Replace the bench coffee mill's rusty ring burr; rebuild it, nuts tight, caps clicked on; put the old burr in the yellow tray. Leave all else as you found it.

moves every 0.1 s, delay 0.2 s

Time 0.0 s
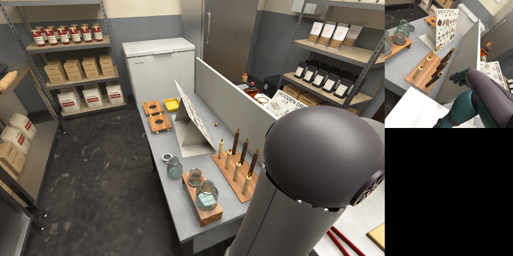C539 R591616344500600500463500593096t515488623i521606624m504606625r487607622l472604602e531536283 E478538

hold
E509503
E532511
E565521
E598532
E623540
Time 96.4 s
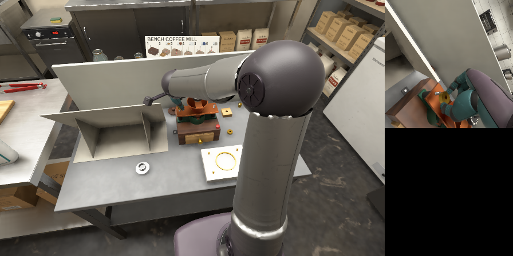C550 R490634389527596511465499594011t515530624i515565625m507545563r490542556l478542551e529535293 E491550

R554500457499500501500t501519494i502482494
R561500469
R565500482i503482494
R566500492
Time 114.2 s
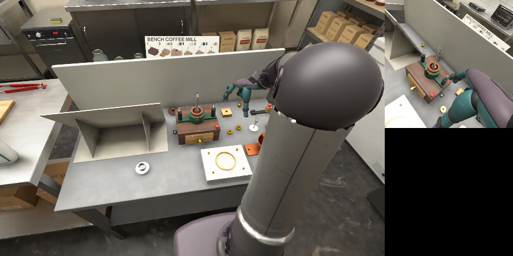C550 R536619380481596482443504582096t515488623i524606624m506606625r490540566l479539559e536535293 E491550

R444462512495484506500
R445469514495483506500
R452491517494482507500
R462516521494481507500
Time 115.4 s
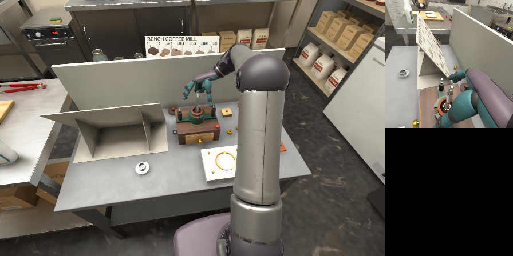C550 R505634397481587454408501539096t515488623i524606624m506606625r490540566l479539559e535560331 E491550

hold
hold
hold
Rm500499500
Ri497500500m499485500
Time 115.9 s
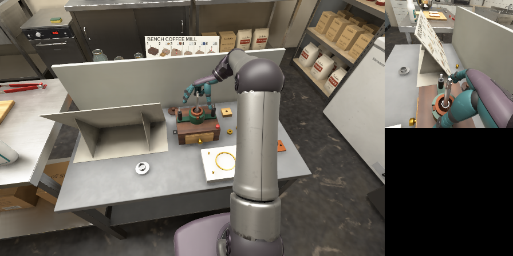C550 R505637398481587454407500537096t515488623i524606624m506606625r490540566l479539559e536562333 E491550

Ri494500499m498453485
Ri493500499m499445465
Ri494500499m501457453
Rm502481463
hold
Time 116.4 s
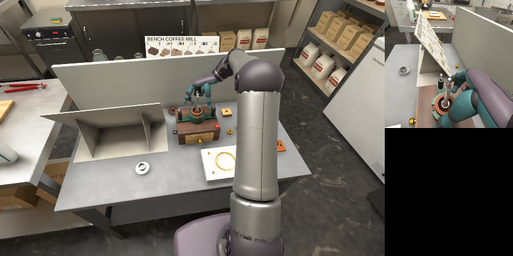C550 R505637398481587454407500537075t515488623i517602625m505554602r490540566l479539559e536562333 E491550

hold
hold
hold
hold
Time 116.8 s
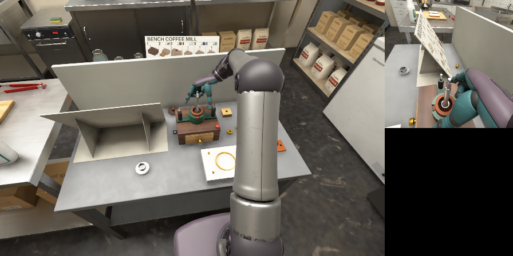C550 R505637398481587454407500537069t515488623i515601625m506543575r490540566l479539559e536562333 E491550

hold
R500509499t500508501i500497500
R500518499t500511501i500489500e496508507
R500524499t500510501
R500523499t500508501i500494499
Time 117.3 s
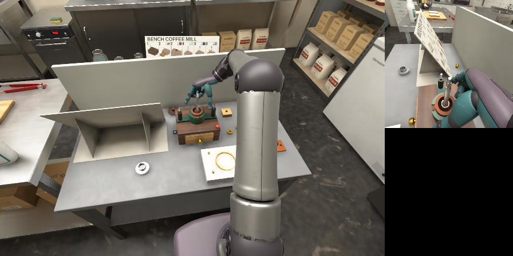C550 R505640398481587454407500537060t515494624i515596627m506543574r490540566l479539559e535563334 E491550

R500516499t500505500
R501507499500500500500t500510501i500495501m500500499r500500499
Rt500501500i500499500m499500500r500501500
Rt499500500i500501500
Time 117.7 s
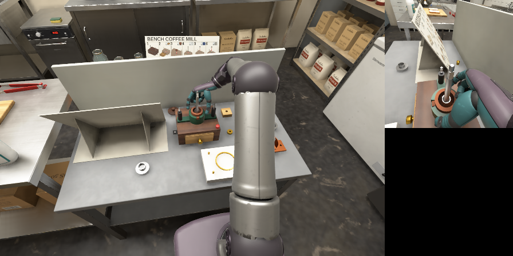C550 R505646398481587454407500537048t515503624i515589626m506543574r490540566l479539559e535565335 E491550

Rt500498500
Rt500499500
R500500500t500504500i500497500m501500500
hold
R500500501
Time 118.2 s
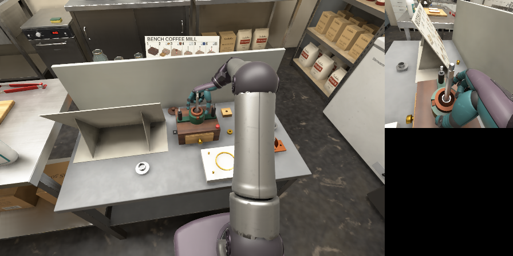C550 R505646398482587454407500537048t515504625i515590626m506543574r490541566l479539559e535566335 E491550

Rt500504500i500496500
Rt500504500
Ri500496500
Rt500504500i500496500
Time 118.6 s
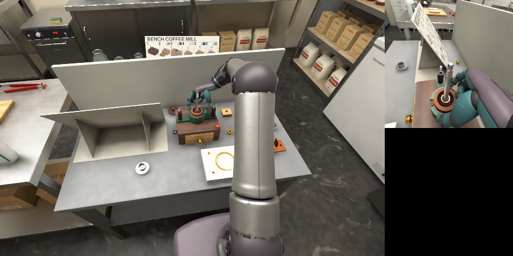C550 R505646399482587454407500537041t515508624i515586626m506543574r490541566l479539559e535566336 E491550

Ri500496500
Rt500503500i500496500
Rt500503500i500495500
Rt500504500i500495500
Rt501500500i500499500
Rt501508499i501492499m500500499r500500499
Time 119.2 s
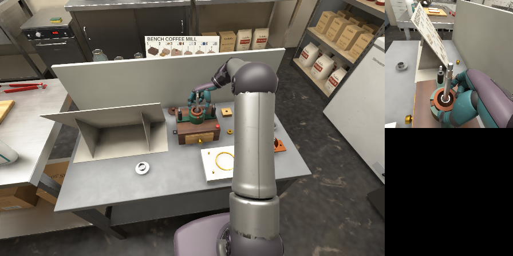C550 R505646399482587454407500537033t515514624i515579626m506543574r490541566l479539559e535566336 E491550

Rt501516498i501483497m500500497r500500497l501501498
R501496498t501522496i502478495
R501489498m500500497r500500497l501501497
R501483499t502523496i503477496m500500497r500500497
R500479499m500500497l500500498
R500474500m500500497r500500497l500500498
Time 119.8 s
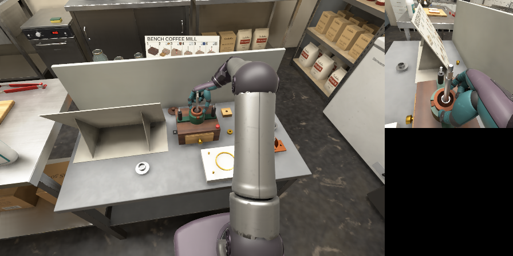C550 R505644398482587453407500537030t514515624i514577625m507543570r490541562l479540556e535565335 E491550

R500467499i503477495m500500497l500500498
R500459499
R501454499m500500497r500501497l500501498
R501451499
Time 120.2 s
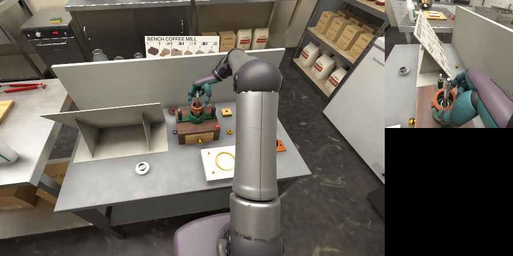C550 R505634399482587454407500537030t514515624i515577626m507543567r490541560l479540554e535562332 E491550

R501451499
R500454499i502478495m500501498r499501498l500501498
R500459499
R500469499
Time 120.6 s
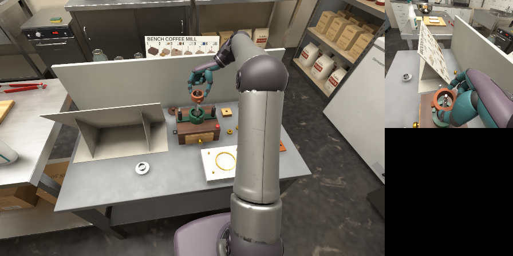C550 R505618399482587454407500537030t514515624i515577626m507544564r490542557l479541552e535558329 E491550

hold
hold
R501497499
hold
